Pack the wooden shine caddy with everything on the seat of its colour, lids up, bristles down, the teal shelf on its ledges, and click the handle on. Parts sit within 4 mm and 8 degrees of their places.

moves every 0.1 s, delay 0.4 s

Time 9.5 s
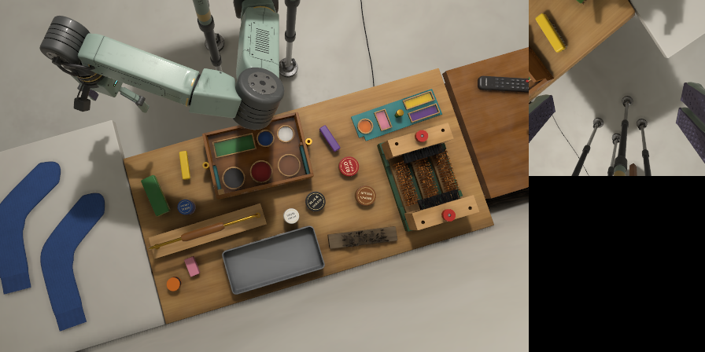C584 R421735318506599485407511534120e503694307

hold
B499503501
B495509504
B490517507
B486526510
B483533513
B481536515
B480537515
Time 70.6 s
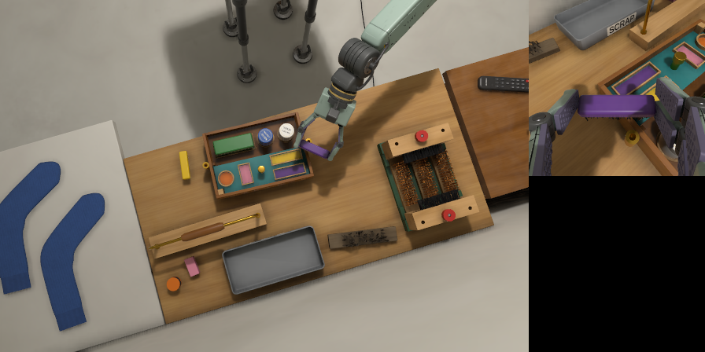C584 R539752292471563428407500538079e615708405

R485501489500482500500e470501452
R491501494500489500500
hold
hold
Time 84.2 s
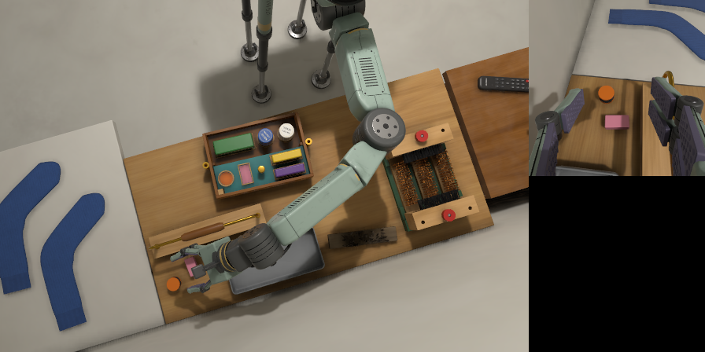C584 R462740216429565471462500592070e570719294

R499521500503500494500
R497536500505500489500
R497546500506499485500
R496548500505499486500
R496543499504500489500
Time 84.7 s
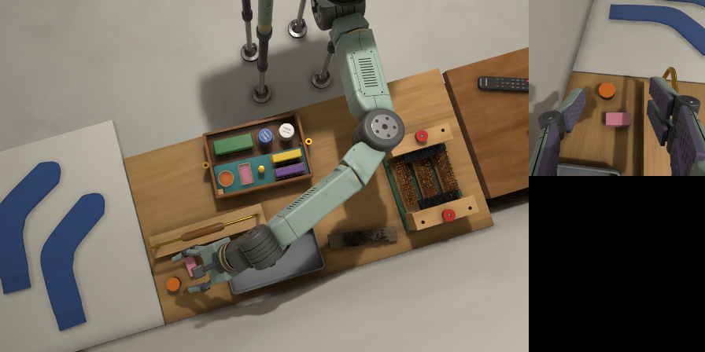C584 R462744216432568472462500592060e569719294

R495538498503500493500
R494531498
R495523498
R496514499
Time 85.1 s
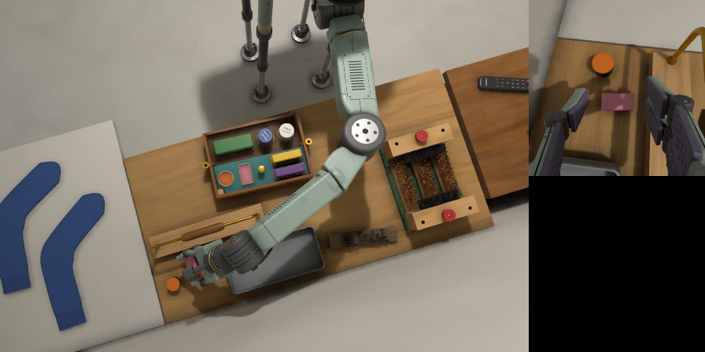C584 R461763216447582478461500592060e558722292

R498507499
R500502499499500500480
hold
R500501500
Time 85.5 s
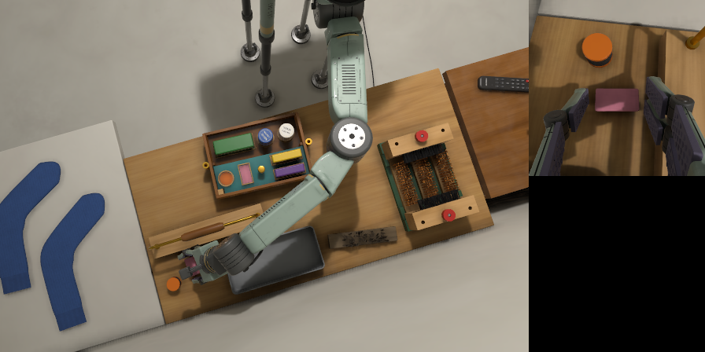C584 R459773215449583479461500592060e555726291

hold
hold
R500488500
R500473500
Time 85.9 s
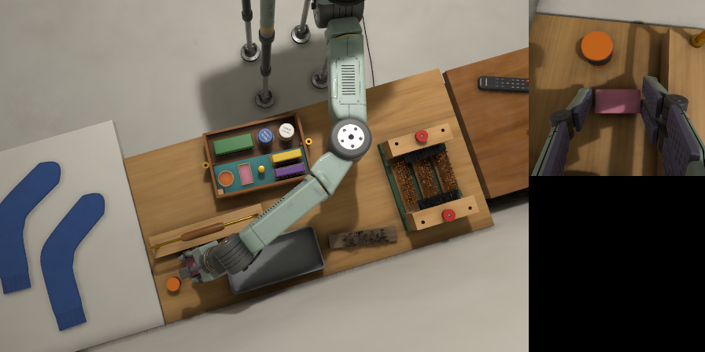C584 R459774215449583478461501592050e555726291

R500454500
R500443501
R502436505
R506439513500501500500
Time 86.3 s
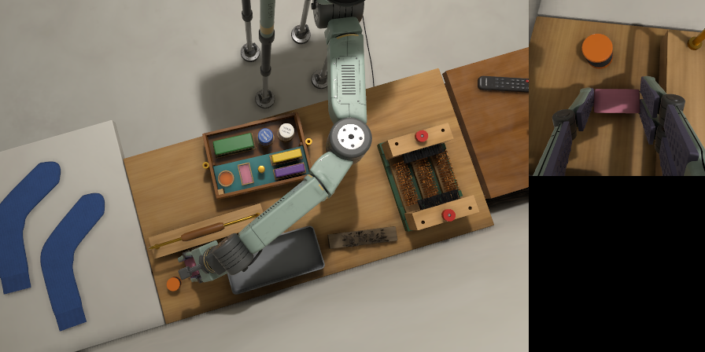C584 R459771215449583478461500592049e555726291

R517459530501503500500
R528481546501505500500
R533496555501506501500
R534500557501506500500
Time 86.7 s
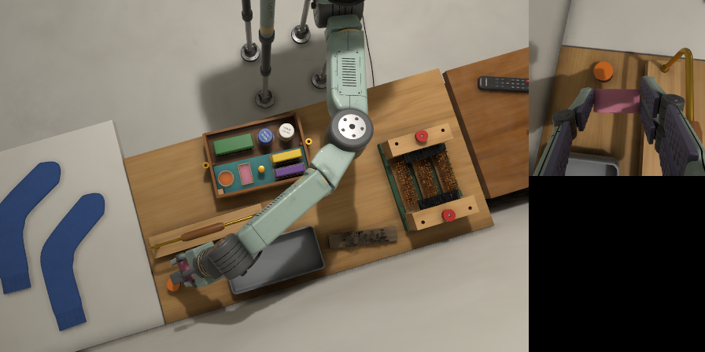C584 R460744217449583478461501592049e553712294

R534501558501506500500
R534502558502507500500
R533507557502507500500
R532513556501506500500
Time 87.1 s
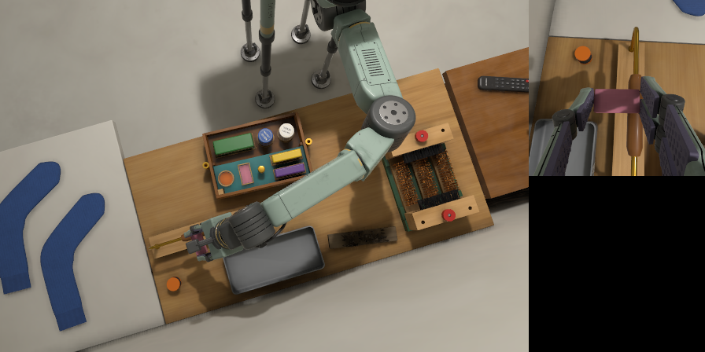C584 R472739238447583481468501595049e578707300

R529522551
R527531547
R520529535
R513521523
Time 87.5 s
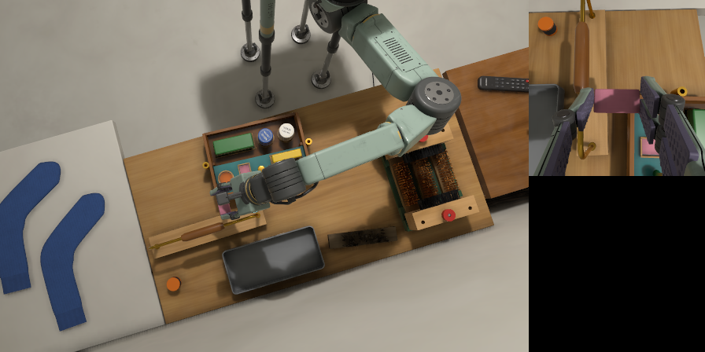C584 R484740259446583485475501597049e595706307

R506510511
hold
hold
hold
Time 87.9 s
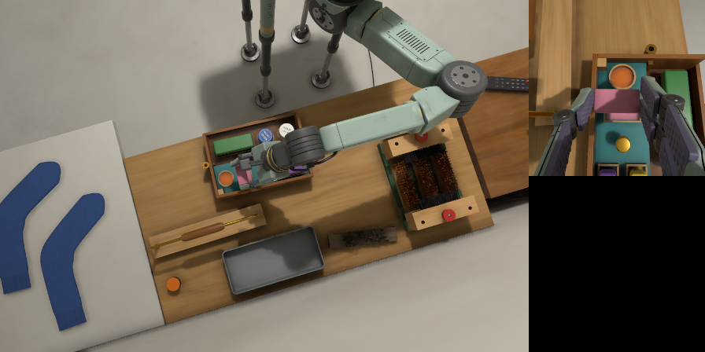C584 R495752277445583487477500597049e612710318

R500510499500499500500
R500519499500498500500
R500519500500498500500
R500515500
R500512500
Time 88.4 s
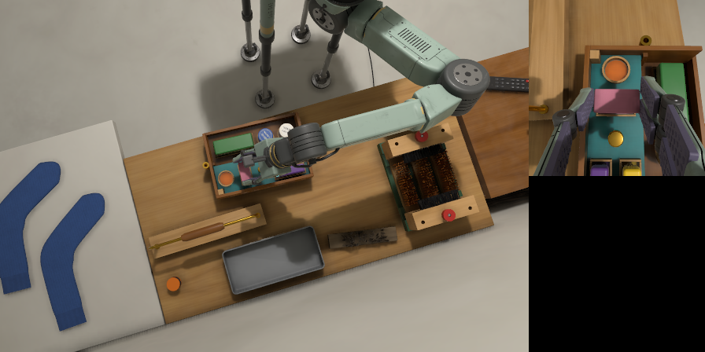C584 R495753278445583487477500597049e613711319

R500510500
R500505500
R500502500
hold
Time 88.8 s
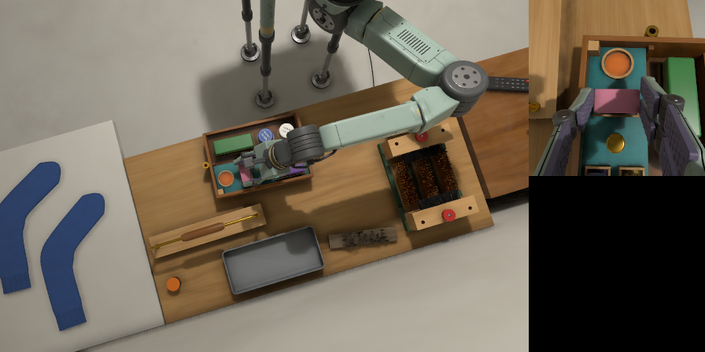C584 R495760278446583486475500597049e613713318

hold
R500500500500500500510
hold
hold
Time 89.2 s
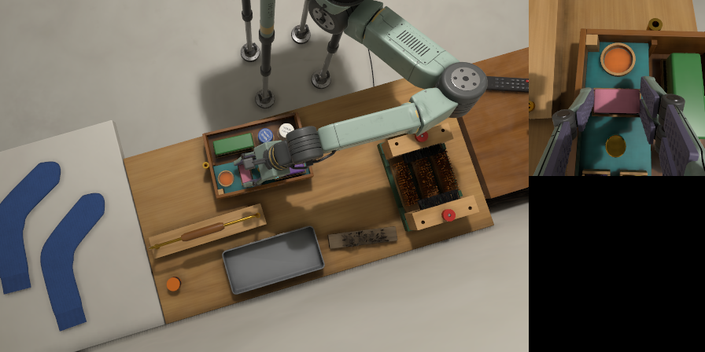C584 R495763278446583486475500597049e613714318

hold
R500498500
R500487500
R500473499500500500497
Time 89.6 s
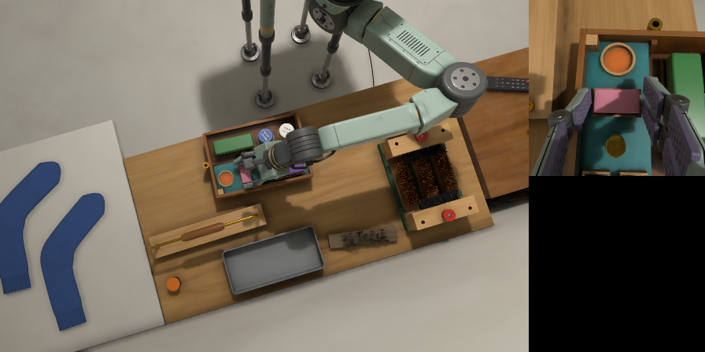C584 R495763278446583486475500597059e613714318

R498455497
R494447492500500501500
R484456475499498504500
R474474458498495508500
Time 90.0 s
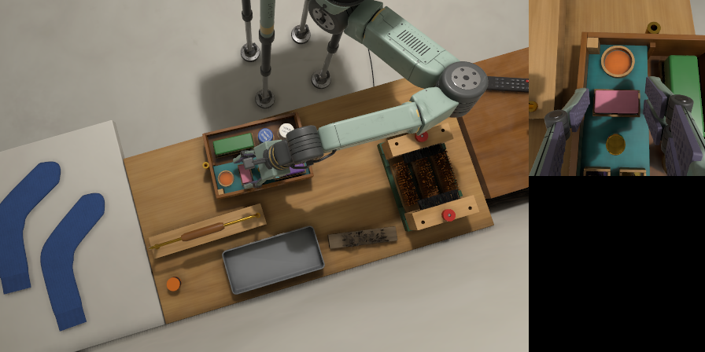C584 R495757278446583486474500597059e613712319

R467489446497494511500
R465497443496493511500
R464500442496493511500
R464500442495493511500
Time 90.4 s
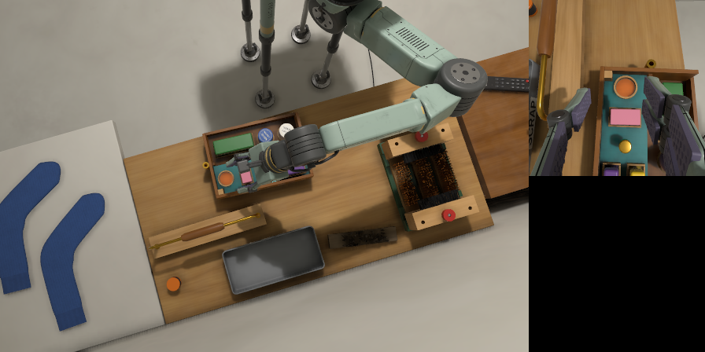C584 R489739268442580483471500596056e606707315

R464500441495493511500
R465502441495493510500
R467512445495495508500
R468523447496496506500
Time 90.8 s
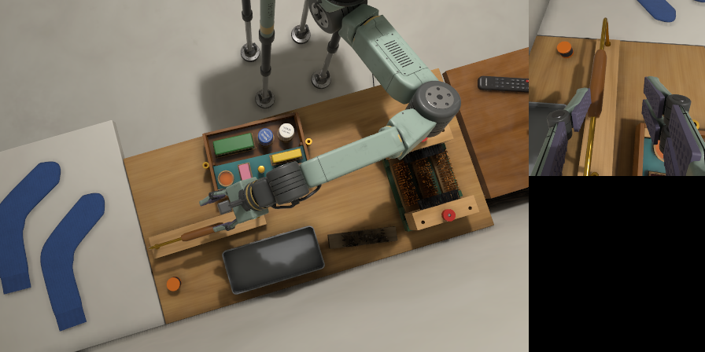C584 R474738244432569474463499593056e593712304

R471533451497497504500
R473536457
R479532467
R486523477
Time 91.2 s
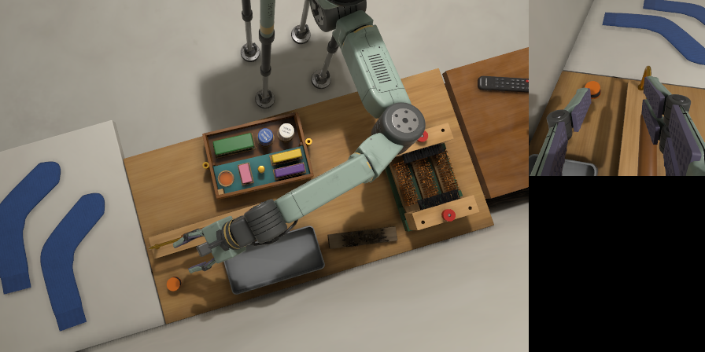C584 R462741224427560466457499590056e581718297

R494512488
hold
hold
hold
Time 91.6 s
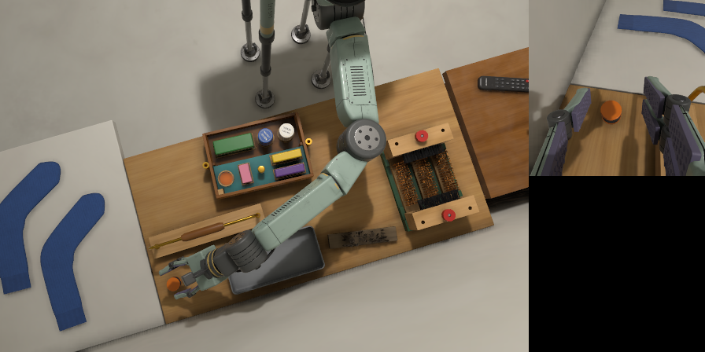C584 R452754207426558465456499590056e563729292

R499513499500500499494
R497525498
R494536497500499500500
R493536497
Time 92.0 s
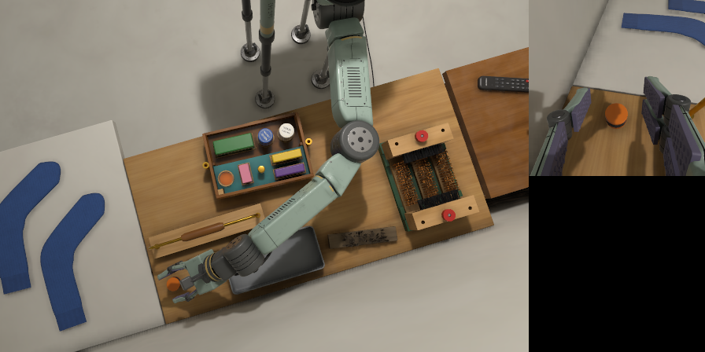C584 R451756206427557464456500590056e559731291

R494529498
R496519498500500500477
R498509499
R499503499
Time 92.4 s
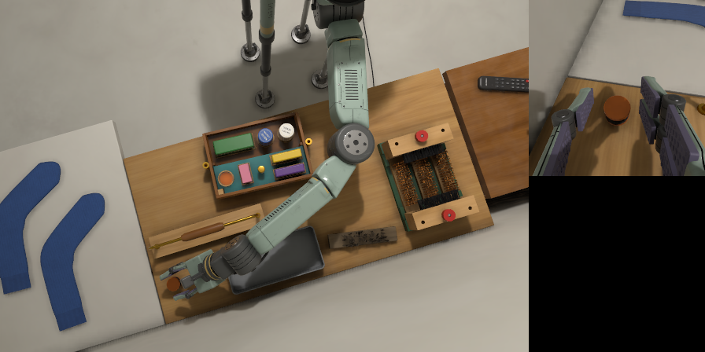C584 R449768205427558463455500589050e557737291

R500501500
hold
hold
hold
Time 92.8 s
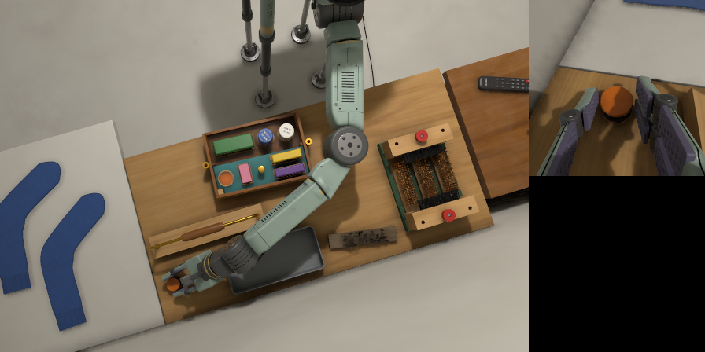C584 R448774204427558463455500589035e556740291

R500489500500500500490
R500475500
R500457500
R500446500
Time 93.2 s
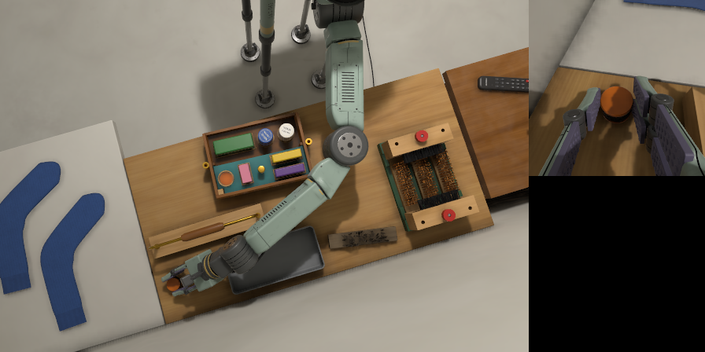C584 R448774204427558463455500589035e556740291

R501439503
R504439509
R513457524500499500500
R520474541500498500500
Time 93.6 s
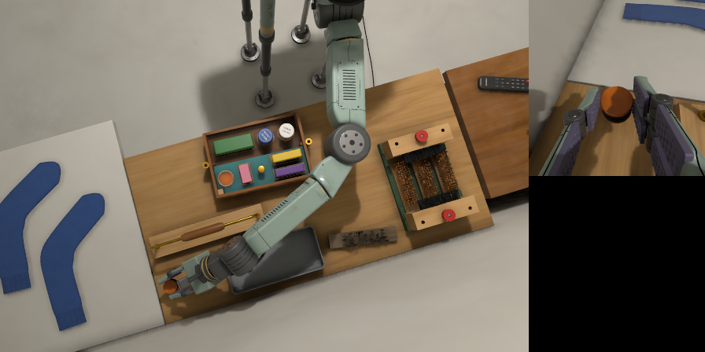C584 R448761204427558463455500589034e556735291

R526491551500498500500
R528498556500499500500
R528502557501499500500
R528502558501498500500
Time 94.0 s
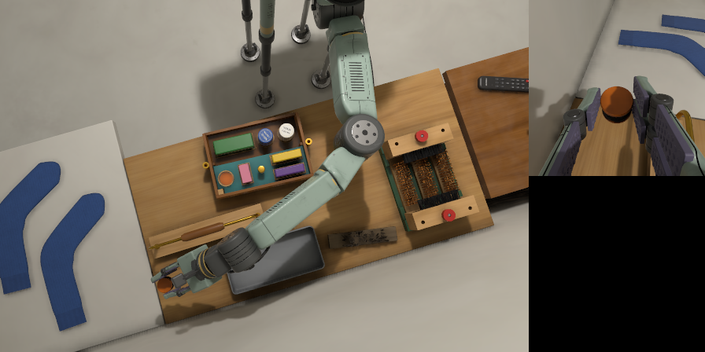C584 R452739214428557461453501588034e566719293

R528501558
R528503558501499500500e540489526
R527508555501499500500e538503523
R526515553501499500500e536506523
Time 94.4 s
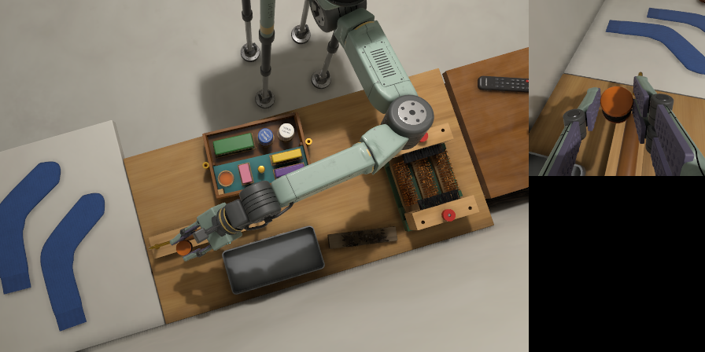C584 R464738237429557459450501587034e588710302

R524524549e531509521
R520529544
R515526533
R510519522
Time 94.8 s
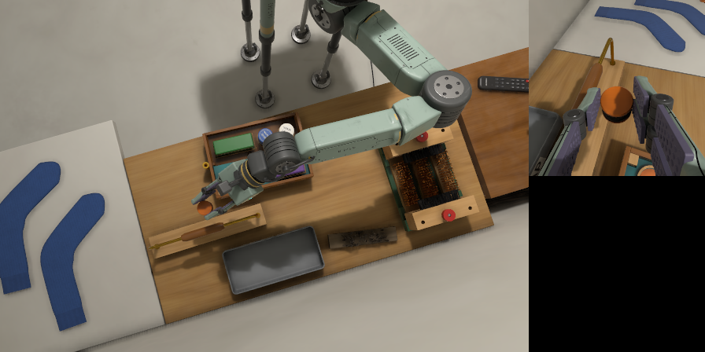C584 R474740258430557457448501586034e601707311

R505510511
hold
hold
hold
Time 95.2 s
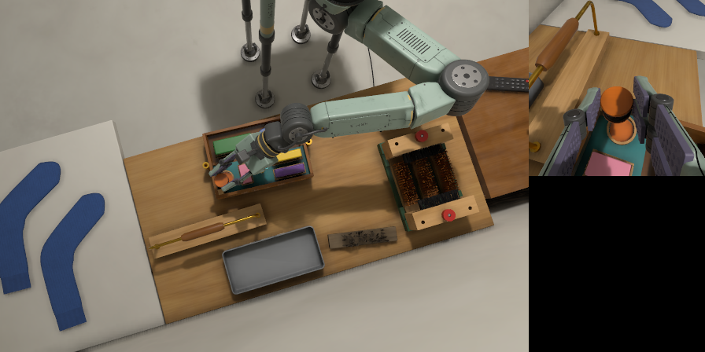C584 R482751275430557457448500585034e614712319

R499509500
R499519500
R500521500
R500517500e500510497
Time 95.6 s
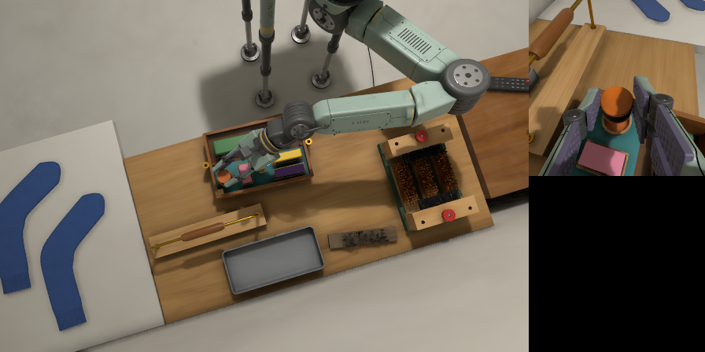C584 R483752276430557458448500586034e614713320

R500513500
R500510500
R500506500
hold
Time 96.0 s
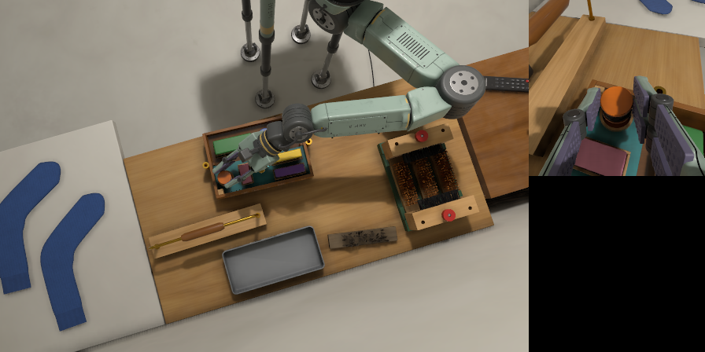C584 R483760276430557458448500586034e614718318

hold
hold
R500500500500499500510
hold
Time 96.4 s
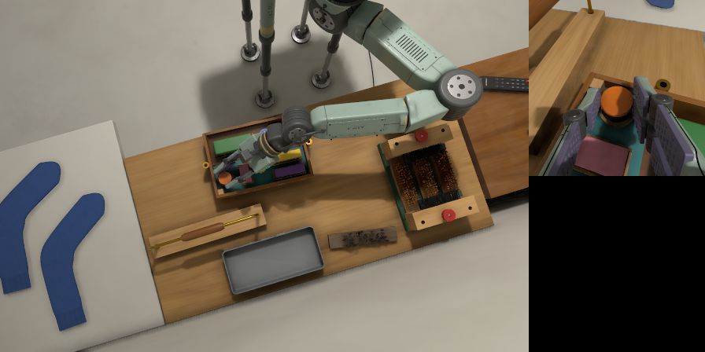C584 R483762276430557458448500586034e614720317

hold
hold
R500494500
R500483500
R500468499500500500503
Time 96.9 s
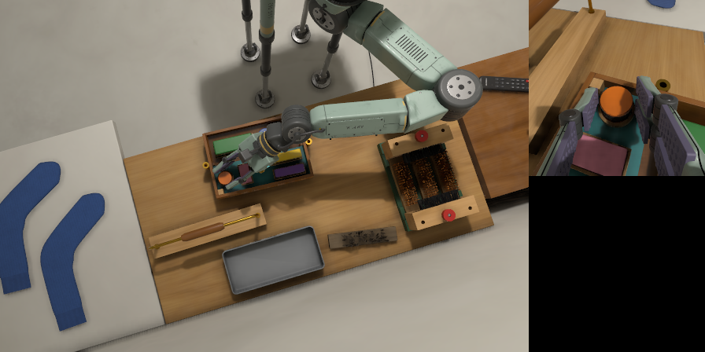C584 R483762276430557457448500585044e614720317

R499452498e497463510
R495454496500493499500
R489467491500481499500e474479485
R483484487500471500500e457497466
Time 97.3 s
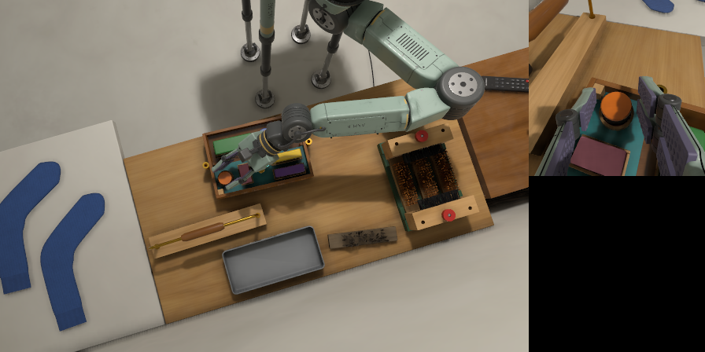C584 R483755276430557457447500585046e614715318

R482494483500466501500e443501459
R481499483499465501500e432504458
R481501484499465500500e424492467
R481503484499466500500e422478481
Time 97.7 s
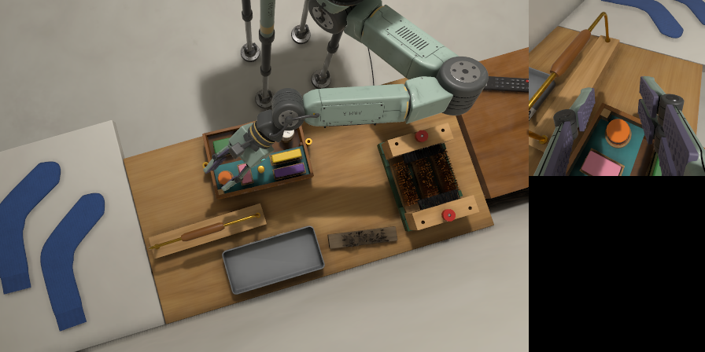C584 R479741272443559442429501571048e604706313

R481501484499465500500e421477489
R482501485499466500500
R483501486500467499500
R486501489500472499500
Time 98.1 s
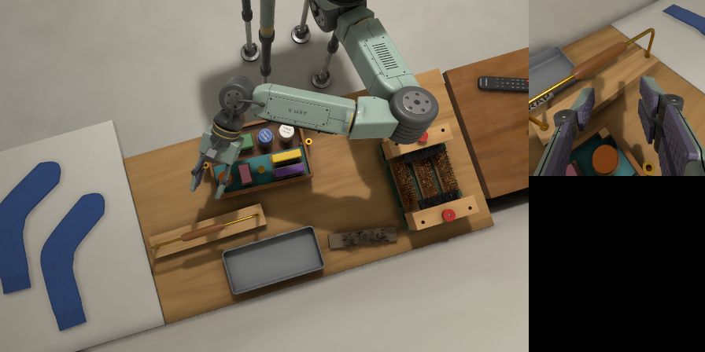C584 R472741266472558424406500534048e583705302

R489501493499480500500
R494502496499488500500
hold
R499501499500499500500
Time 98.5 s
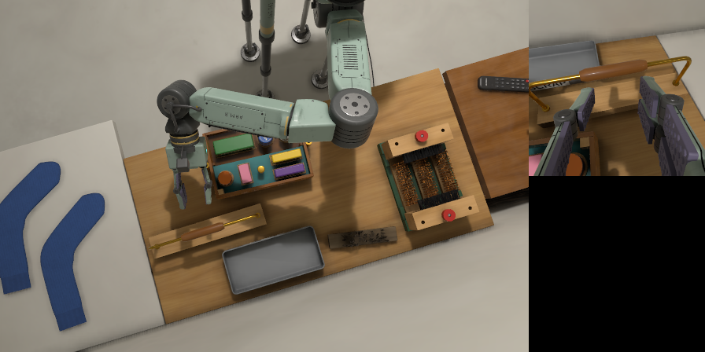C584 R464741260511558419401501487048e551699298

R500500499
hold
R500501499501503496500
R501502497503507490500
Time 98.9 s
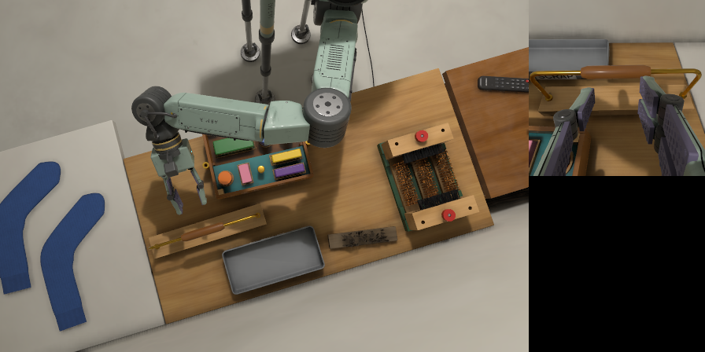C584 R462741258523558422404500472048e538700299

R502503495505513482500
R502505492508519474500
R503506491509523469500
R503506491510525466500
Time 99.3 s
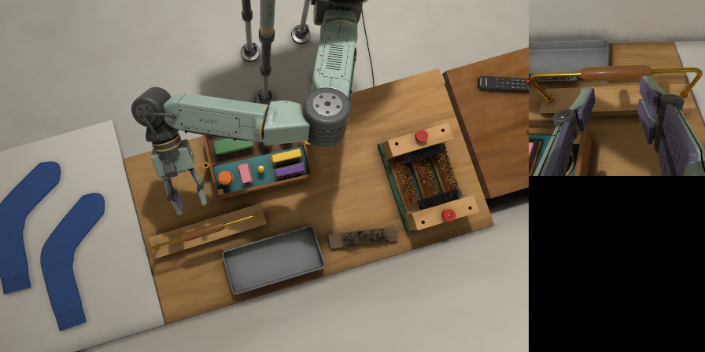C584 R462741258524558422403507476048e538700299

R503506490511525465500e501495502
R503505490511525465500e502504498
R503507490511526465500e502504498
R503507491510525466500e502504498
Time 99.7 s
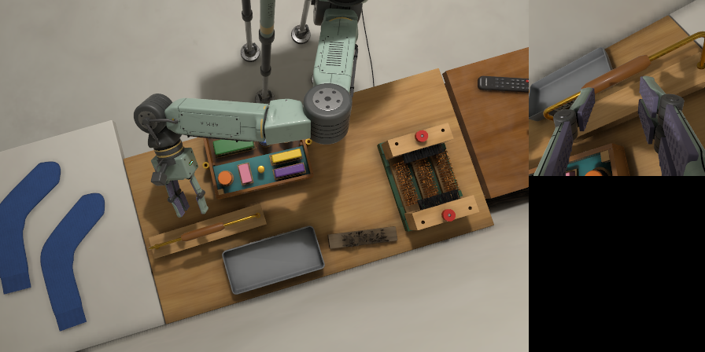C584 R464744254524557422413549510048e538696301

R503506490508521471500e503507496
R504509486507516478500e504508496
R506513482504510487500
R507515479
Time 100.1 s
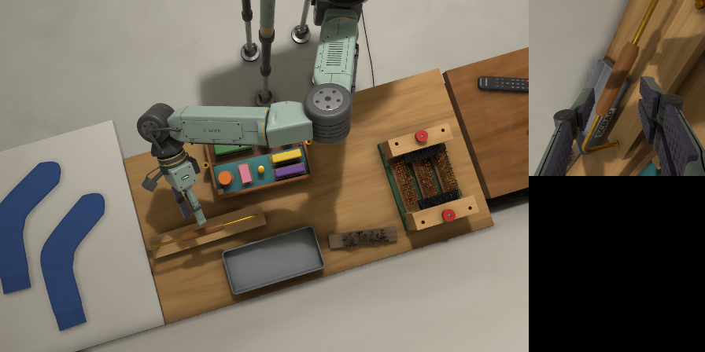C584 R465746250525557422457579544048e539697300

R506514480500501499500
R505512484
R503507490500500500465
hold
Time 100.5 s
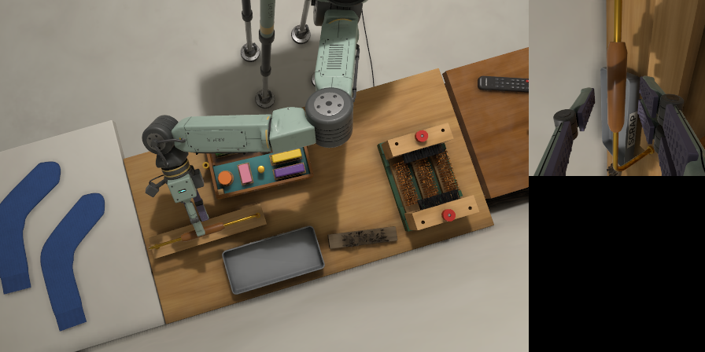C584 R467751243524557422483582554048e541701299

R500500500
hold
hold
hold
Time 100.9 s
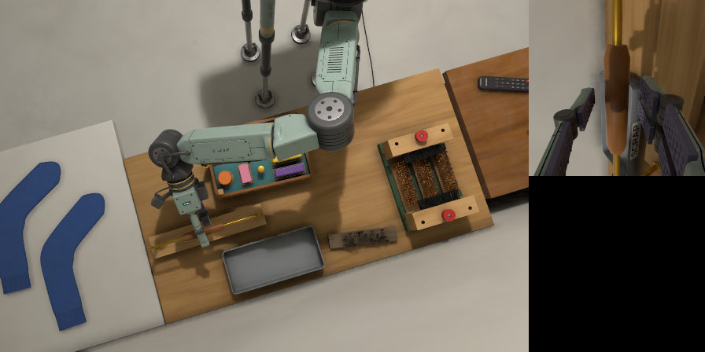C584 R468755238525557422483582555044e541703298

hold
hold
hold
R500500500500500500490
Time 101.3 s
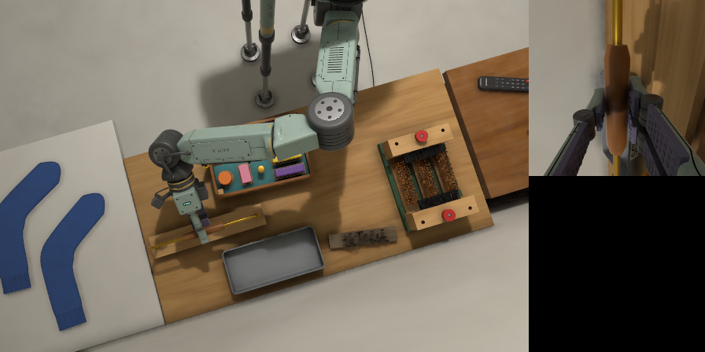C584 R468755238525557422483582555021e541703298

hold
hold
hold
hold
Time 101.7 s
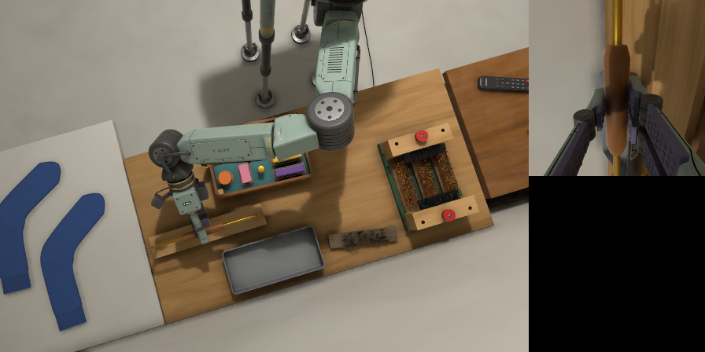C584 R468755238525557422483582555020e541703298

R500491500
R500481500
R500471500e503491503
R501465502e505498500
R505456508e509490503
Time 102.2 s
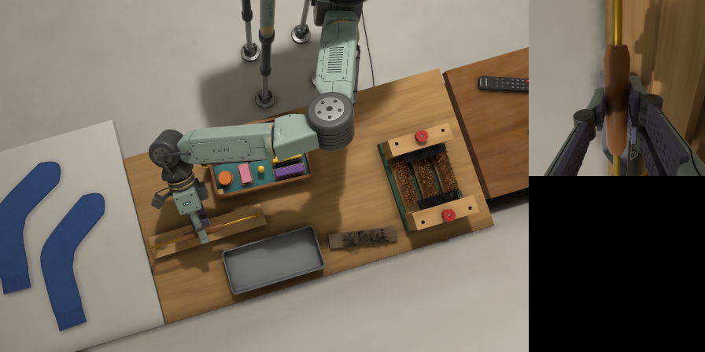C584 R468754238525557422483582555020e541702298

R511453517500501500500e515480508
R521468533
R530488547500502500500
R535499553500502499500
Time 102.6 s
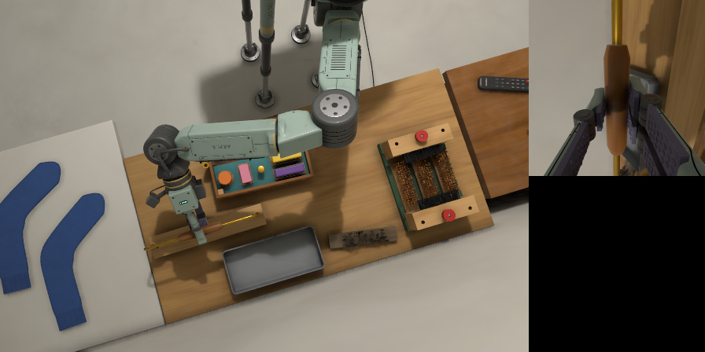C584 R469739240524558422483582555020e544699299

R537500555500502499500
R536501555
R535502554501501500500
R534505552501501500500e526498507
